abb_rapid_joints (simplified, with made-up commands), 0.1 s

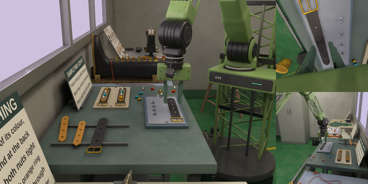R joints -2 38 111 -1 32 -35, 798 26 839, 0 -1 -100, 62 -78 1, 39. Torso joints 553. Base. Camera 1618 527 1181, -74 -60 -30, -63 78 0
MoveAbsJ [-2.2,37.9,110.7,-1.1,31.6,-35.2], v10, fine, tool0;
g_MoveTo 39.2;
Set_torso [553.4];
Set_base [0.0,0.0,0.0];

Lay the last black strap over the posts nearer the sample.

MoveAbsJ [-1.5,38.8,106.3,-1.0,35.2,-36.0], v200, fine, tool0;
Set_base [0.2,0.1,0.0];
